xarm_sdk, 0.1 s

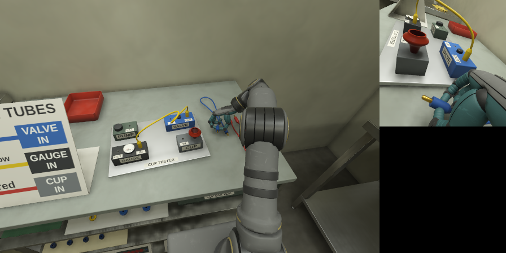R 489 -50 24, -34 24 -91, 53 85 2, 2, tips 15 28 90, 16 48 91, 5 36 55. Base. Head -10 46. Camera 19 144 559, 68 -12 -72, -17 -98 0
arm.set_servo_cartesian([488.9, -50.4, 23.9, 178.6, -24.7, 148.8])
arm.set_gripper_position(18)
arm.move_thumb(14.7, 28.2, 89.6)
arm.move_index(15.6, 48.5, 90.6)
arm.move_middle(5.5, 36.5, 55.5)
base.move(0.0, 0.0, 0.0)
head.move(-10.1, 46.0)

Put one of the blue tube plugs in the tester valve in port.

arm.set_servo_cartesian([506.7, -56.8, 60.9, 178.3, -17.2, 146.4])
arm.set_gripper_position(0)
arm.move_thumb(16.6, 44.0, 81.2)
arm.move_index(18.4, 33.7, 81.8)
arm.move_middle(5.5, 36.5, 53.5)
head.move(-10.0, 45.9)
